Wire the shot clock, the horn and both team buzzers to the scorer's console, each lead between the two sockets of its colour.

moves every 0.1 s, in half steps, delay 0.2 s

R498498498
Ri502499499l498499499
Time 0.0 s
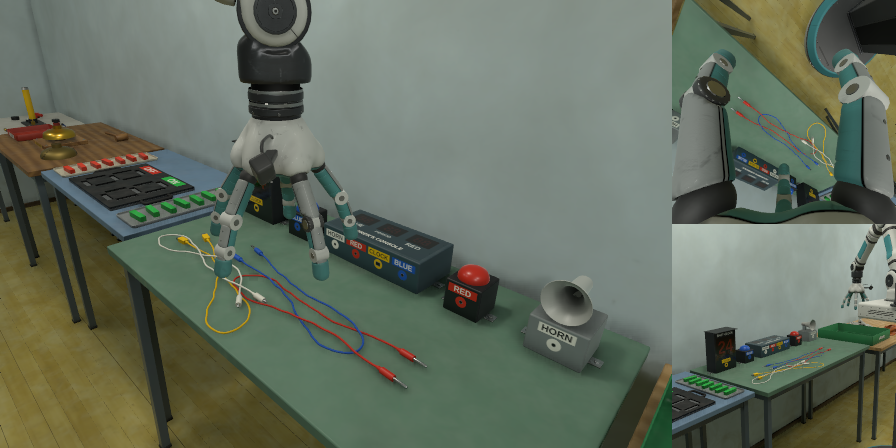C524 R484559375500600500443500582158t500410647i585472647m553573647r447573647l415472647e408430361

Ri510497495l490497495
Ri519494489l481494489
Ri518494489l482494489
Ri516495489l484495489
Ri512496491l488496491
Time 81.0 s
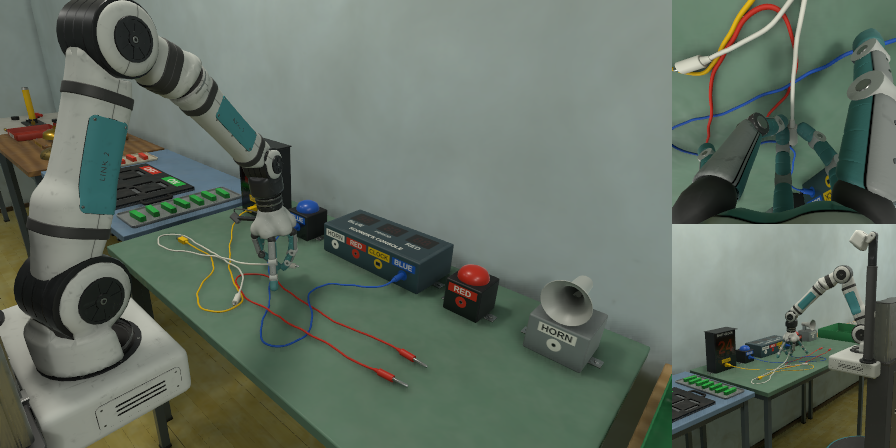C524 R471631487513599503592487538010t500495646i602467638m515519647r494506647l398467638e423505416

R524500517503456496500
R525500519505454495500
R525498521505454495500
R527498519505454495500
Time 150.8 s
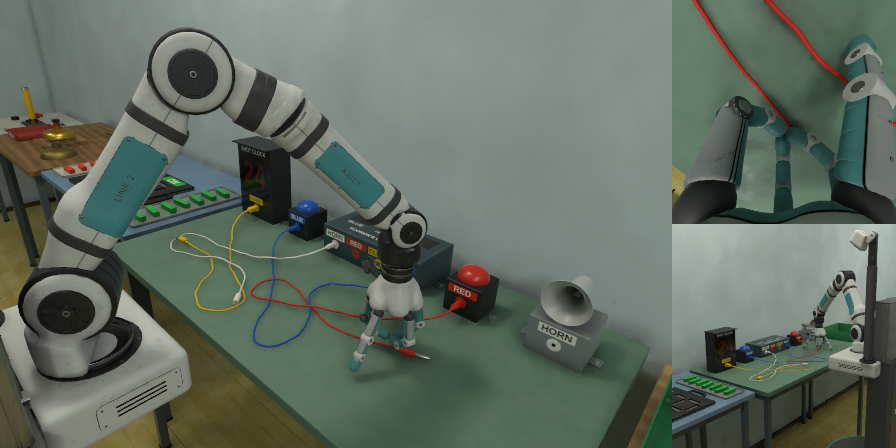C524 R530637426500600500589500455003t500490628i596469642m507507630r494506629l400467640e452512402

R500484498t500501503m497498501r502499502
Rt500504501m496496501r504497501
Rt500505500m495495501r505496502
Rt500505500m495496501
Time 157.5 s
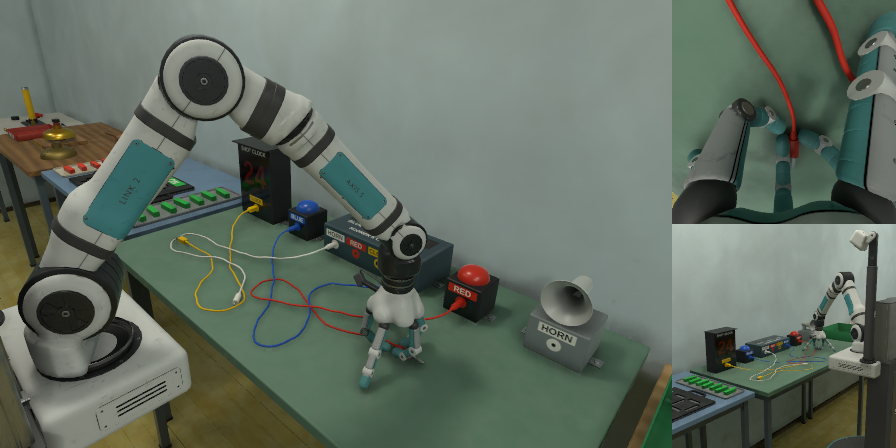C524 R530645425500600500597500476015t500491633i611464631m516519633r492509633l388464631e457515403

Rr505496501
Rt500501499r502500499
Rt500503497i501500499m497498498r503499497l500499500
Rt500506495i497501502m495496497r504497495l503501503
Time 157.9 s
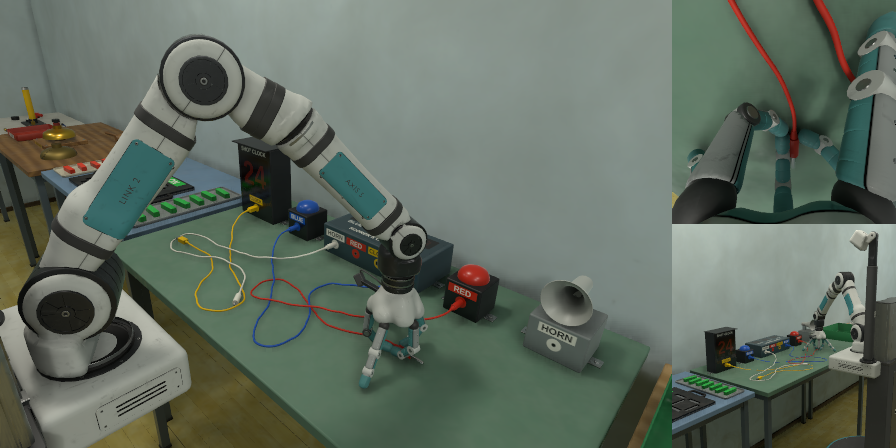C524 R530645425500600500597500476010t500494633i611464631m516520633r494506634l388464631e457515403

Rt500506494i494502505m495495496r505496495l506502505
Ri493502505l508503506
Rt500505496i494502505l507502505
Ri494502505l506502505
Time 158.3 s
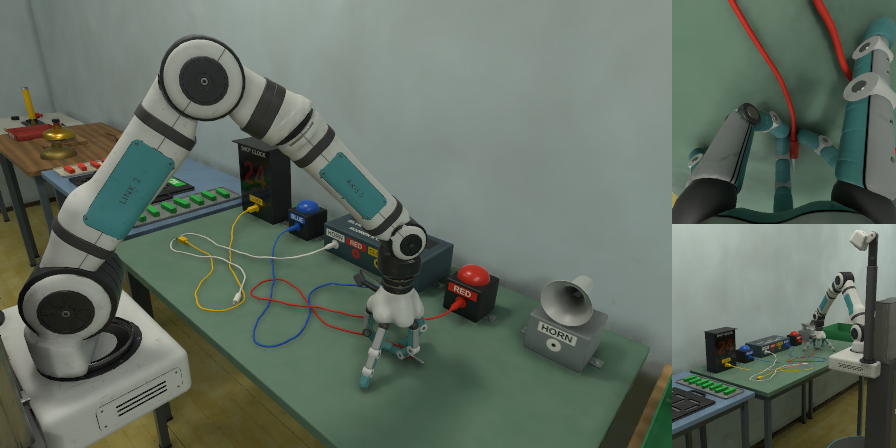C524 R530645425500600500597500477008t500496631i607465634m515518632r493506632l392465634e457515403

Rl506502504
Ri495502504l506502505
Rt500502498i492502505m497499499r504498498
Rt500499500i495502504m498500500r502500499l506502504
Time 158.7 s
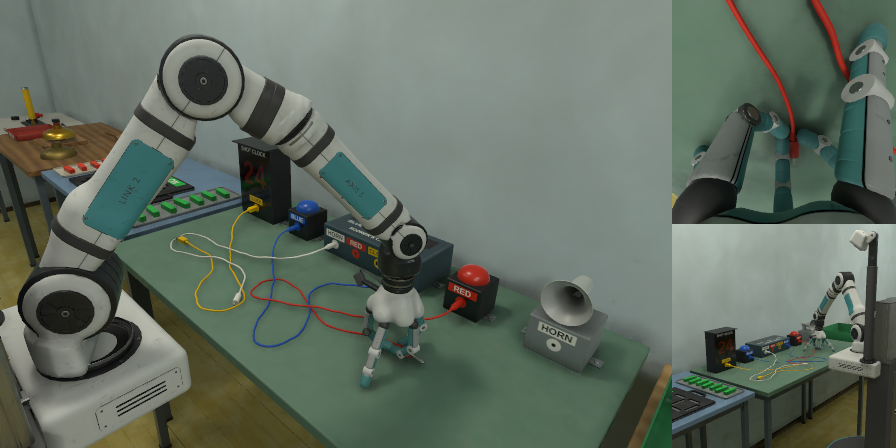C524 R530645425500600500597501476008t500496631i605466636m515518631r493506632l395466636e457515403

Ri497501502l503501502
Ri498501501l501500501
Rt500501499i499500500l502501502
Ri501500499l502501502
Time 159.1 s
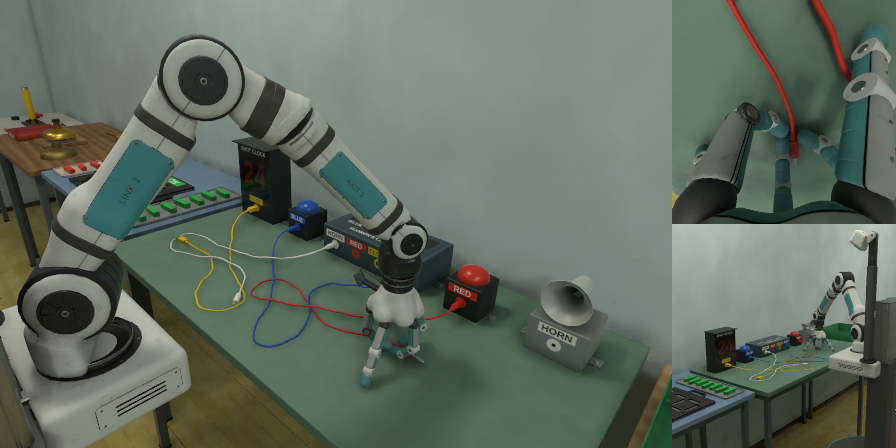C524 R530645425499600500597501476010t500495632i605466636m515519632r493506633l395466636e457515403

Rl500500499
hold
Rt500502499i502499499r503499499
R498500498
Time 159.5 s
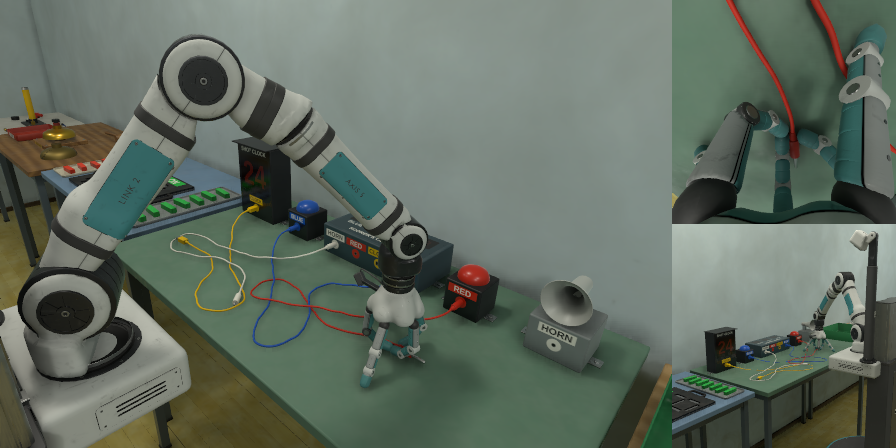C524 R530645425499600501597501476010t500495632i604466636m515519632r493506632l395466636e457515403

R498496498
R500488498
R500478498i499500500
R500466498i499501501
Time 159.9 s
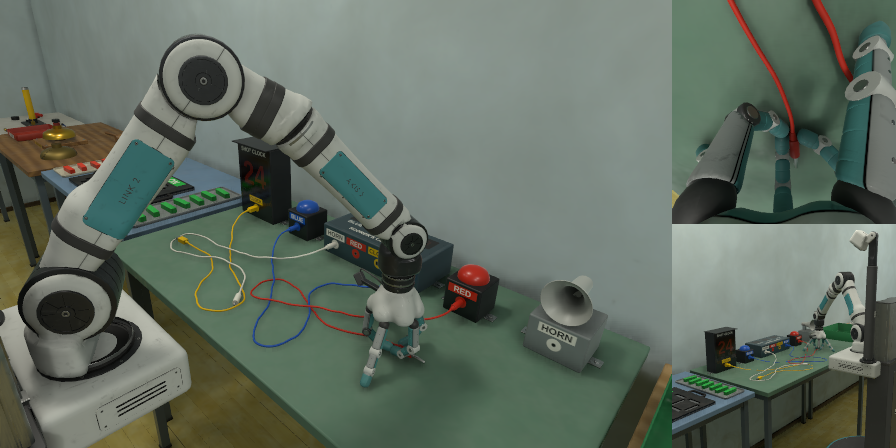C524 R530644425499600500597501476010t500495632i606465635m515519632r493506633l397466637e456515403

R498462500i498501501
R498464500i497501502
R498470500i498501501
R500480498i498501501
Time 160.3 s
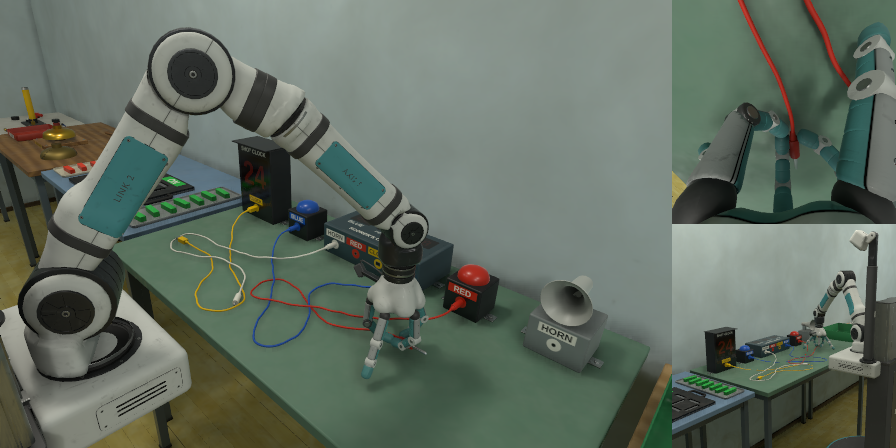C524 R530638425500600500597500476010t500495632i604466636m515519632r493506633l398467638e452512402

R500488498
hold
hold
hold
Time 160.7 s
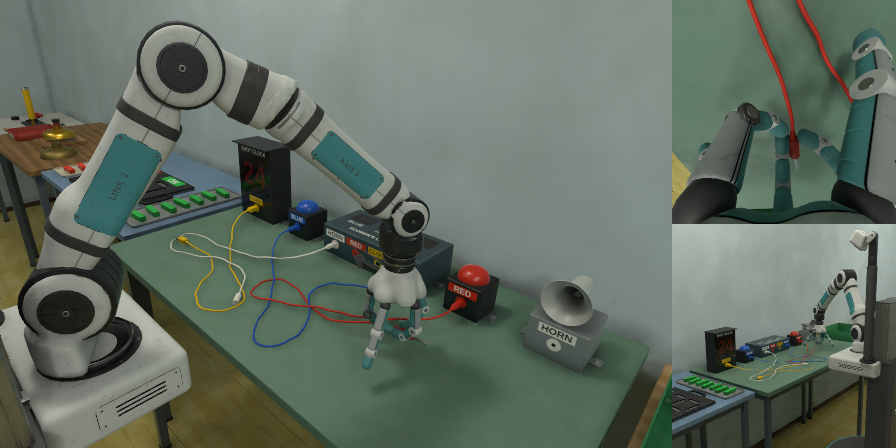C524 R530634425500600500597500476010t500495632i602467638m515519632r493506633l398467638e451512401

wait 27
R503498494
R510498485500502500500
R519498471500506500500
R527498458500508500500
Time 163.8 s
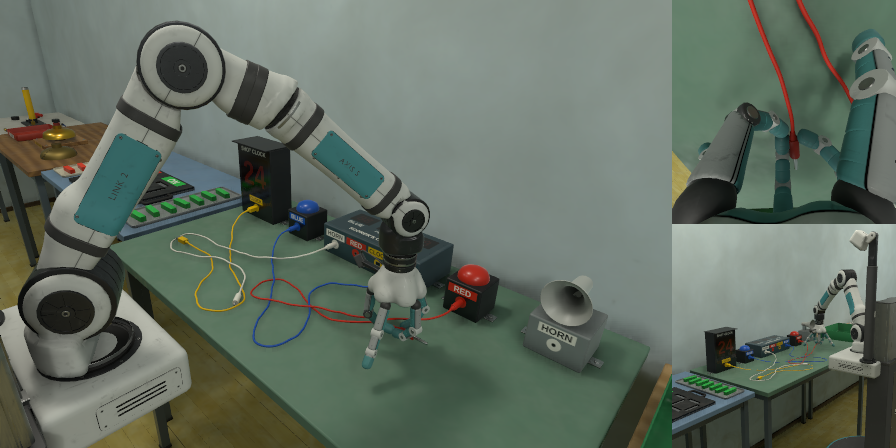C524 R531634424500600500597500476010t500495632i601467638m515519632r493506633l398467638e452512401

R534498449500510500500
R537498445500512500500
R537498445500510500500
R536496449500508500500
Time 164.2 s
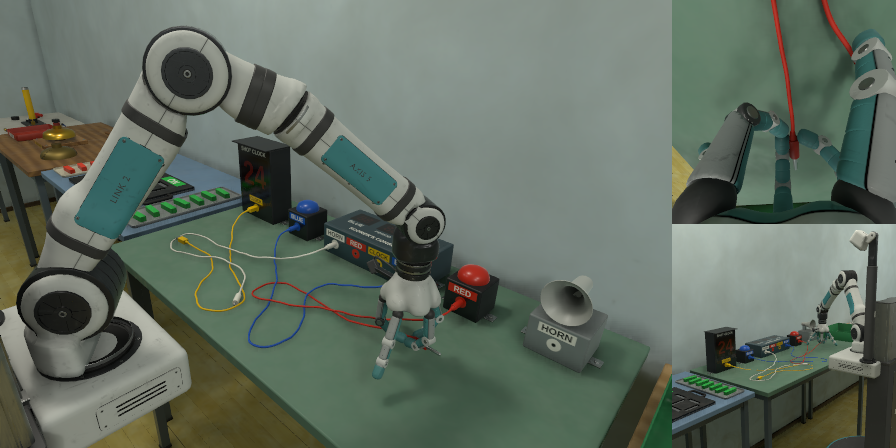C524 R537634415499600500595500470010t500495632i601467638m515519632r493506633l398467638e456514398

R529490462500500500500
R526482479500490498500
R520474499500476498500
R512468519500464498500
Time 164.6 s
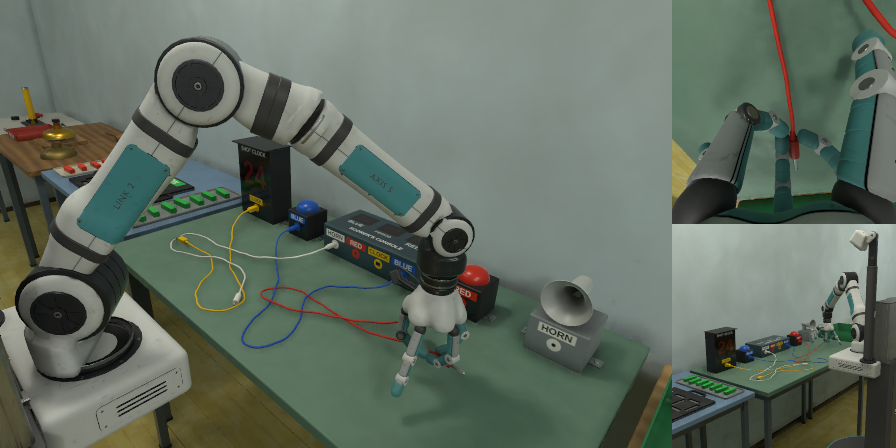C524 R545633406499600500595501468010t500495632i601467638m515519632r493506633l398467638e459516395

R502468534502458498500
R489470544502456498500
R471478556502454498500
R452488567502452498500
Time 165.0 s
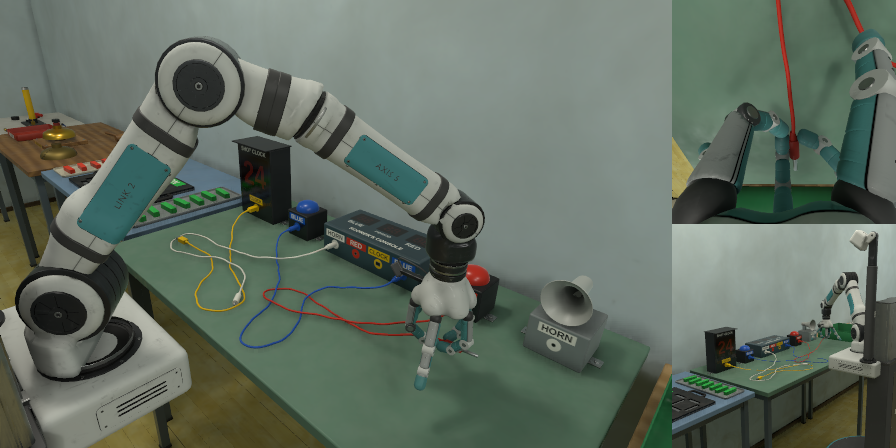C524 R547627411500600501600500494010t500495632i601467638m515519632r493506633l398467638e458515397

R441494574502452498500
R437496577502454498500
R437498577502454500500
R437498577502454500500
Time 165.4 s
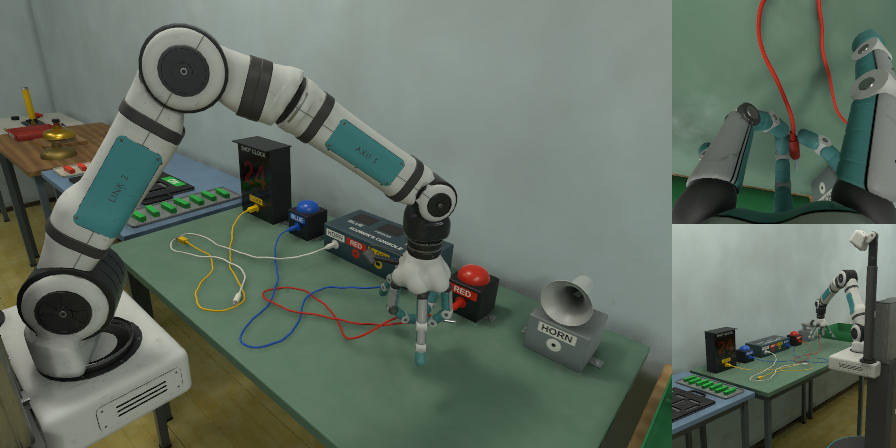C524 R537625426502600502596498529010t500495632i601467638m515519632r493506633l398467638e450511401

R437498577504454499500
R435498577504456499500
R437500577502456500500
R439500576502454498500
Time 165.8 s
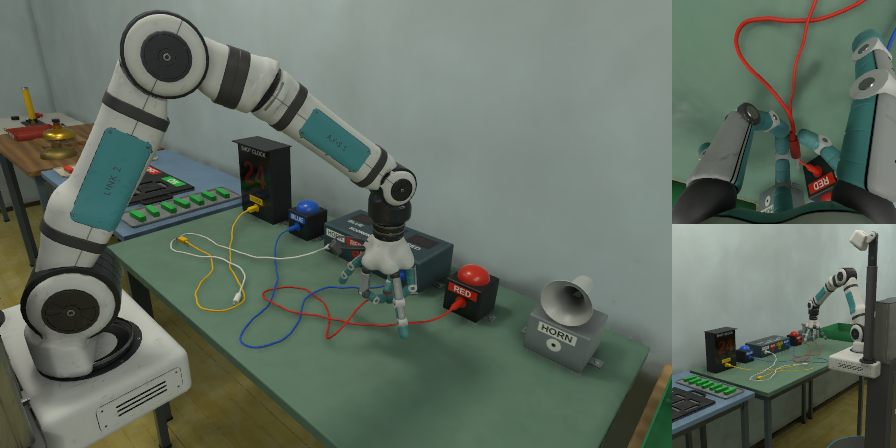C524 R523625442502600504580496559010t500495632i601467638m515519632r493506633l398467638e442508405

R439504574504456499500
R441510574504460499500
R447518571502466500500
R452524569502470500500
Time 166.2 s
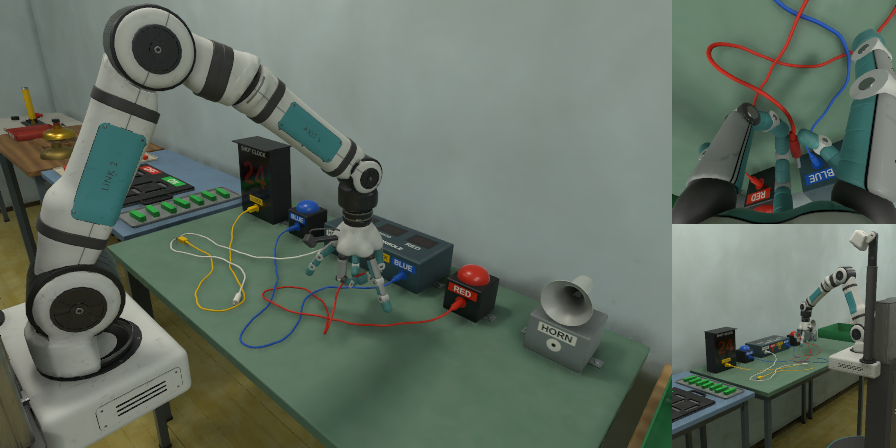C524 R510626459501600506557495582010t500495632i601467638m515519632r493506633l398467638e438507409

R456528566502472500500
R458530564502474500500
R469528558502478500500
R482524553502484500500
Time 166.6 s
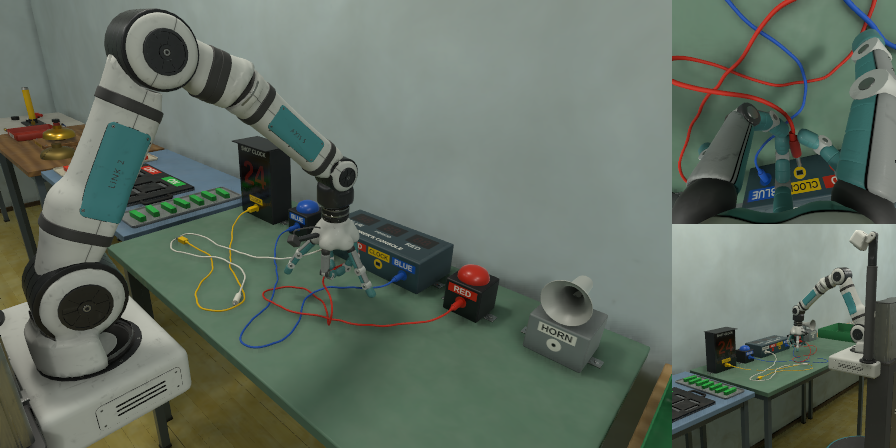C524 R499631474501600506537494593010t500495632i601467638m515519632r493506633l398467638e438509416

R500520544502490500500
R512516535i501499500r504498498l495498496
R517514526502498500500t500505497i499500501m496497498r505496496l496499497
R517508520t500506496i495501503m495496497r506495495l499500499
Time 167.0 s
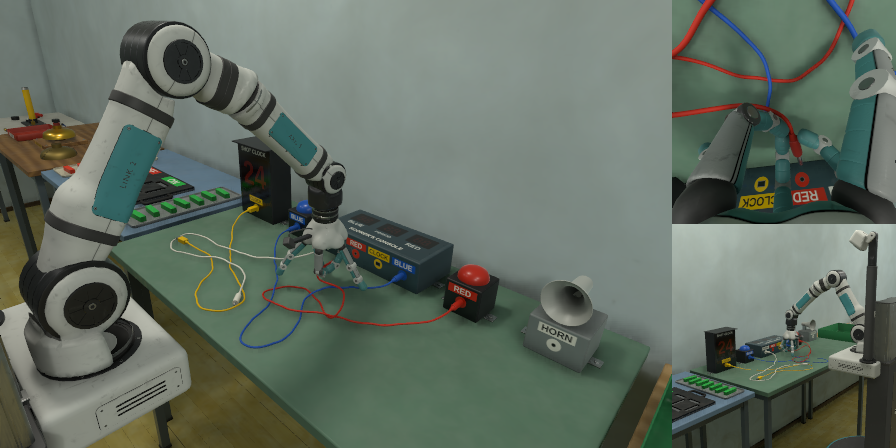C524 R497637485500600507526494596010t500495632i601467638m515519632r493506633l398467639e441513423

R514502512i494502504l501501501
R509498507t500505495i493502504m495496497l502501501
R506498503t500504496i493502504m496497497
Rt500502498i494502503m497499499r504497497
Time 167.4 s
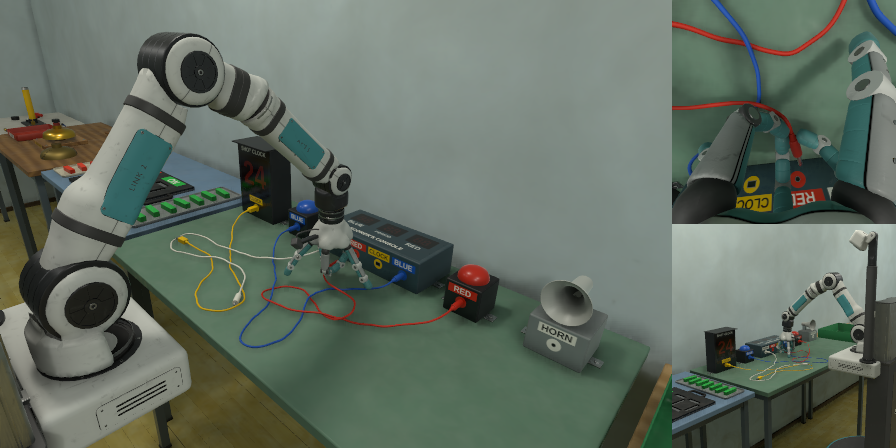C524 R500638490500600507526493596008t500497632i598468641m514518632r493506633l400467640e443516426

R502498500i497501501m498499499r504498497l503501502
Ri501500500l504502502
Ri502500499
Rt500503497i500500501m497498498r505497496l504501502
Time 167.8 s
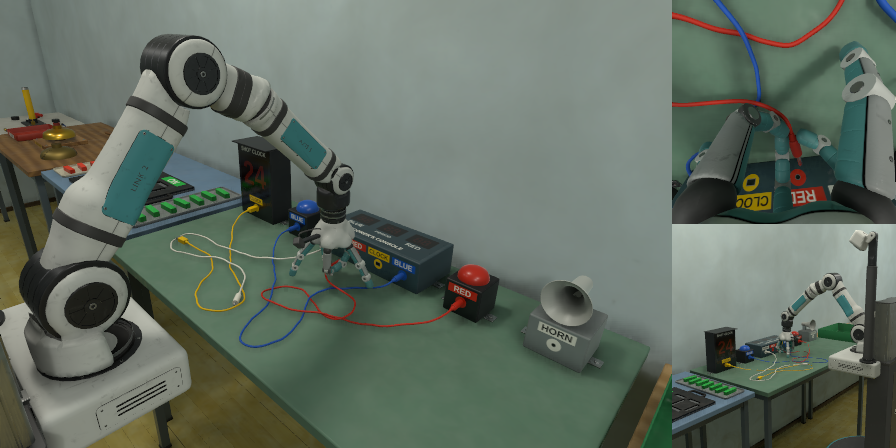C524 R501638490500600507526493596008t500496632i591470644m515518632r493506633l401467640e444516426

Rt500504497i497501501m496497498r505496496l506502503
Rt500505496m496497497l506502503
Rm495496497r506495495
Ri499500501l503501502
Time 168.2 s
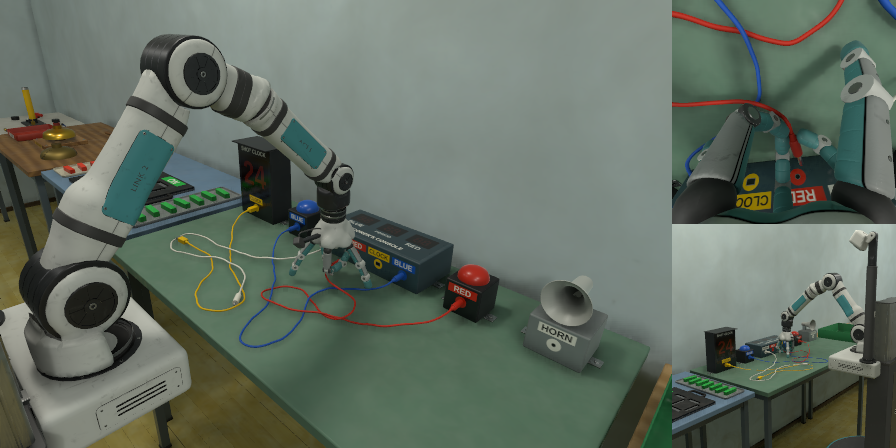C524 R501638490500600507526493596008t500496632i591470644m515518632r493506633l407469643e444516426

R500498500502504500500t500502498i499500501m497499499r504497497l502501501
R502498504504508499500t500502499i501500500r504498498l499500500
R505498505504514499500i503499498l497499498
R507498509506520499500t500502498l496499498
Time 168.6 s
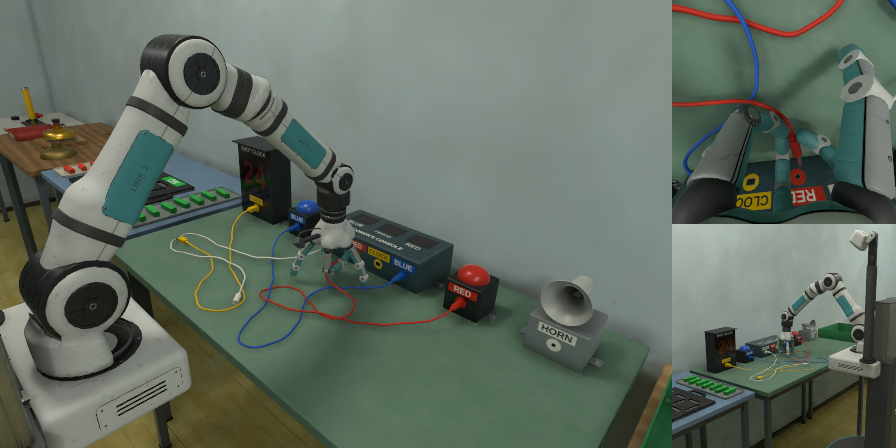C524 R501638491500600508528492596008t500496632i590471645m515518632r493506633l410471645e444516426

R507498511506520499500t500503497i502499499m497498498r505497496l498499499
R505498507504512499500t500504497i499500500r505496496l501500500
Rt500504497i498501501m496497498r506496496l503501501
Rt500505496i497501501m496497497r506495495
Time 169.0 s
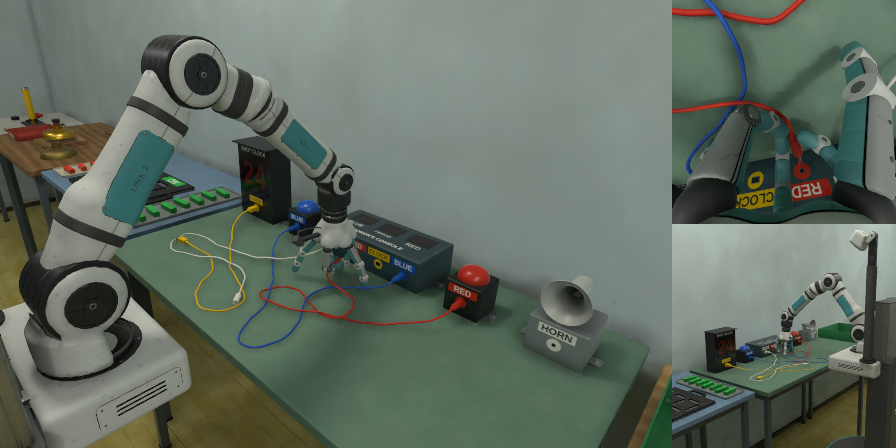C524 R502638493502599511540489591008t500496632i593470643m515518632r493506633l407470643e444516426

Rt500506495i498501501m495496497l502501501
R500498498t500504497m497498498r505497496
R504498501t500502498m498499499r504498497
R506498503i502499499l497499499
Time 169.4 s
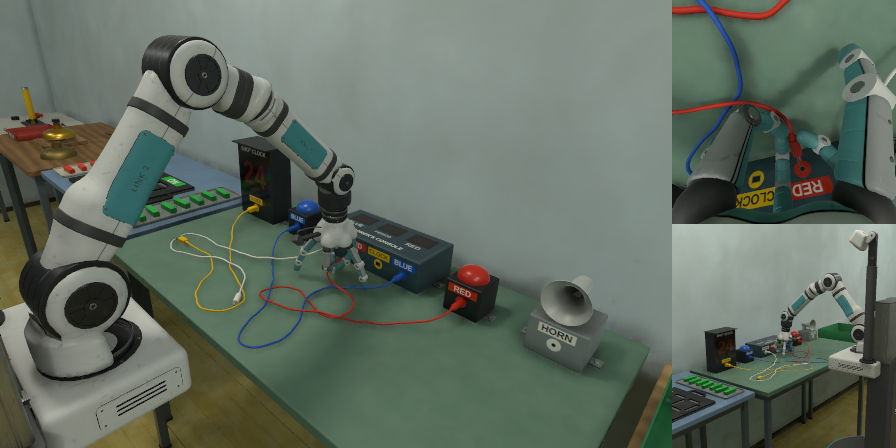C524 R502638494502599512540488591008t500497632i590471644m514517632r493506633l410471644e444516426

R509498505i504499498l496499498
R509496507t500503498m497499499r505497497
R509498507502500500500t500503497i501500500m497498498l499500500
R506498503t500504497i498500501m496498498r505496496l502500501
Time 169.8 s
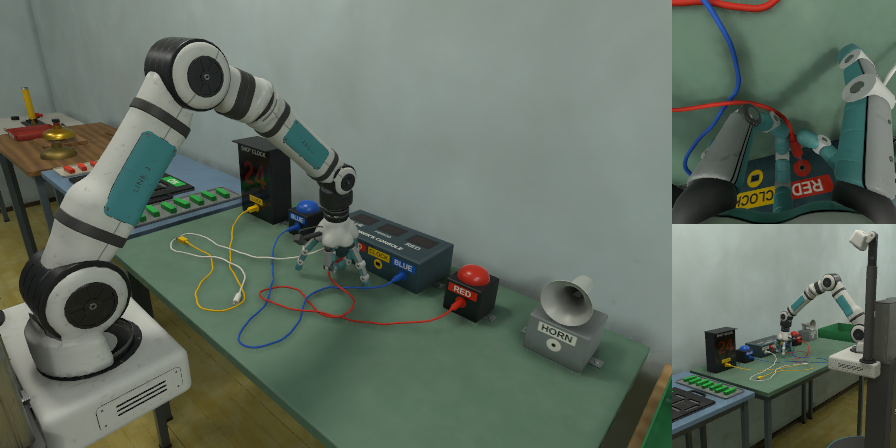C524 R504638495502599512540488591008t500496632i592470644m515518632r493506633l408470643e445517427

Rt500505496m496497497r506496495l503501502
Ri497501501r506495495
Rt500505495i498501501m495496497l502501501
Rt500503497m497498499r505496496
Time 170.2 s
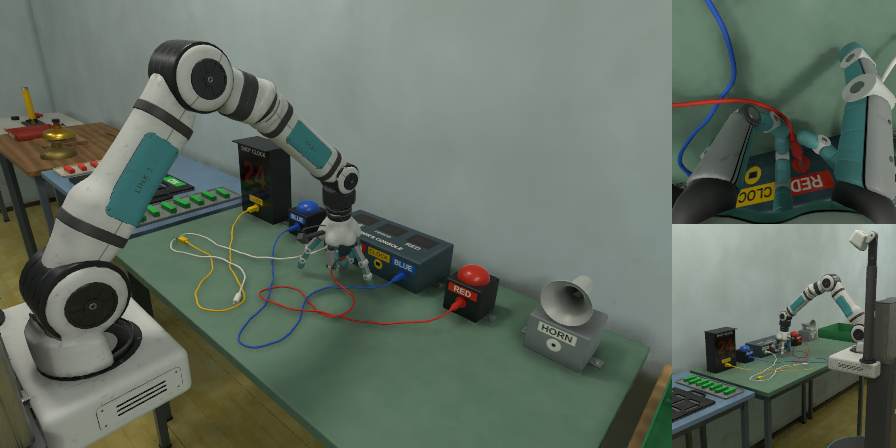C524 R505638496502599512540488591008t500497632i591470644m515517632r493506633l409470644e445518428

R506498503t500502499m498500500r504498498
R511498511502502498500t500502498i502499499m499501500r504497497l498499499
R511500511509506493500i504499498m499501500l496498498
R507498505511504493500t500503498i506498497l494498497
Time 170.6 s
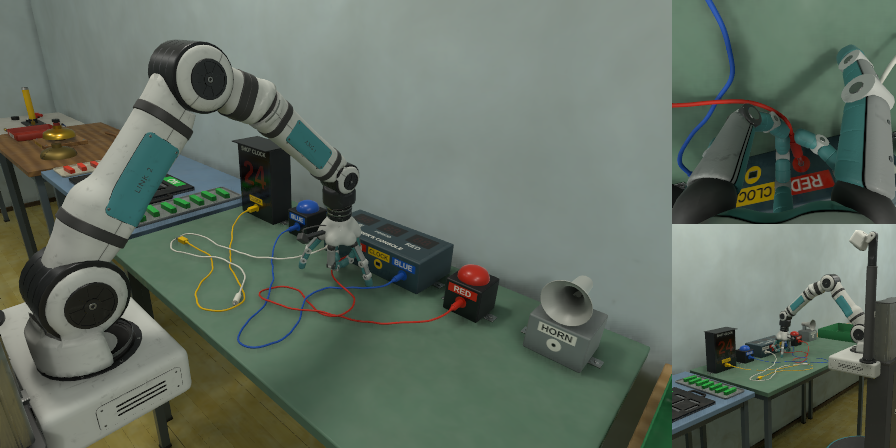C524 R506638497502599512540488591006t500497632i589471645m513516631r493507633l411471645e446519428

R504496501t500504497m497501500
Rr505496496l498499499
R500498498i501500500
R500498498t500505496i499500501m496501499l501500500
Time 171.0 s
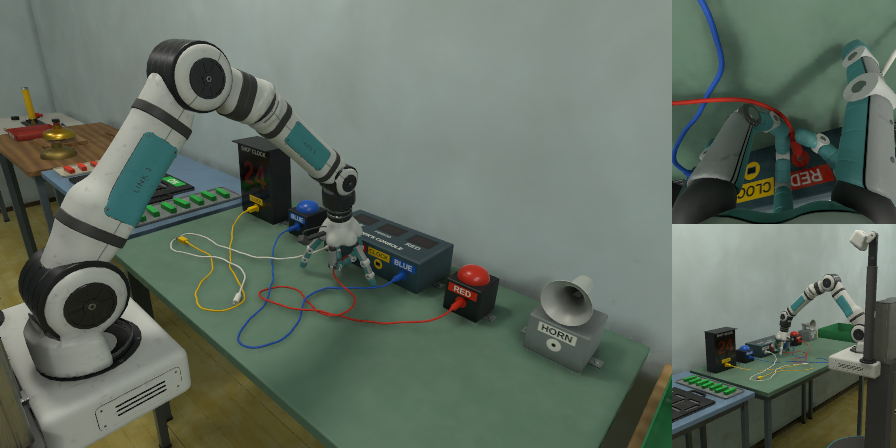C524 R507638498506598517541482589006t500497632i595469642m514514630r493506633l405469642e445518427

Ri497501501m496500499r506495495l502501501
Rt500506495i497501502l503501502
Ri496501502l503501502
Rl503501502
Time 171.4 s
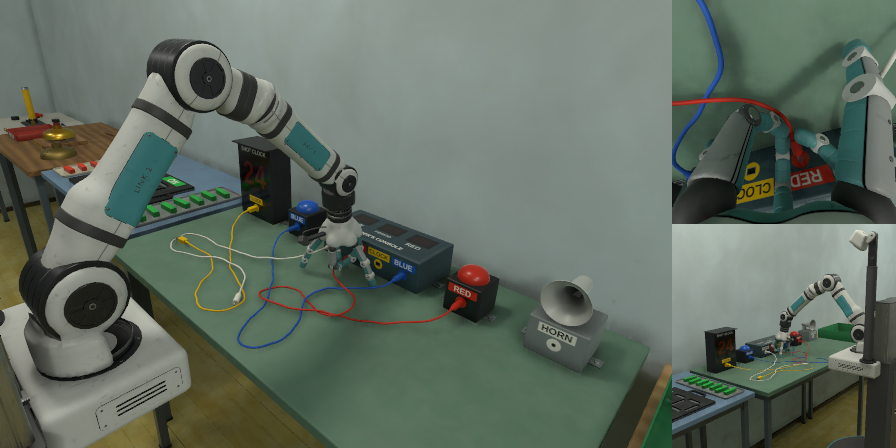C524 R506639498506598517541482589005t500497632i593470643m514514630r493506633l407469643e445518427

R504496499502502500500l502501501
R506496503508504497500i498501501
R509498507515506492500
R509498509520508485500l501500500
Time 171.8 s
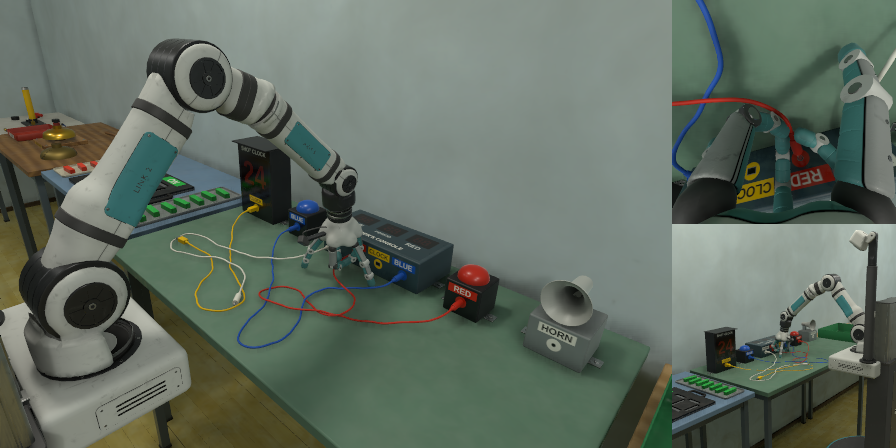C524 R507639498507598519542480588005t500497632i591470645m514513630r494506633l410471645e445517427

R509498507522508485500
R507498505523508487500
R509498505515506490500
hold
